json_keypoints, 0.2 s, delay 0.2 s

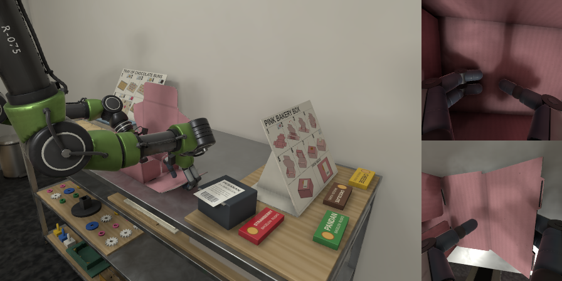R 511 -141 16, 16 21 -97, 5 -98 -20, 44, tips 0 -31 130, 12 30 131, -12 30 131. L 496 90 1, 21 0 -98, 2 -100 0, 24, tips 0 19 126, 12 -22 130, -12 -21 127. Base. Camera -11 -745 463, 69 63 -35, 68 -73 2
{"right": {"points": [492.1, -165.7, 131.8, 509.3, -109.8, 22.3, 512.5, -172.4, 9.5], "thumb": [0.0, -31.1, 129.9], "index": [11.5, 30.0, 131.0], "middle": [-11.5, 29.8, 130.8]}, "left": {"points": [471.3, 89.3, 118.5, 496.4, 67.7, 1.1, 495.6, 111.7, 1.1], "thumb": [0.0, 19.2, 125.7], "index": [11.5, -22.2, 130.2], "middle": [-11.5, -21.4, 126.5]}, "base": [0.0, 0.0, 0.000]}

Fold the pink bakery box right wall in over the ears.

{"right": {"points": [492.2, -120.8, 180.9, 509.8, -67.9, 69.9, 513.1, -130.8, 58.9], "thumb": [0.0, -31.8, 129.7], "index": [11.5, 29.5, 130.3], "middle": [-11.5, 29.2, 130.7]}, "left": {"points": [469.9, 89.8, 107.2, 495.0, 66.1, -10.2, 494.1, 114.4, -10.2], "thumb": [0.0, 22.5, 128.9], "index": [11.5, -21.9, 130.3], "middle": [-11.5, -22.6, 130.7]}, "base": [0.1, 0.1, 0.000]}
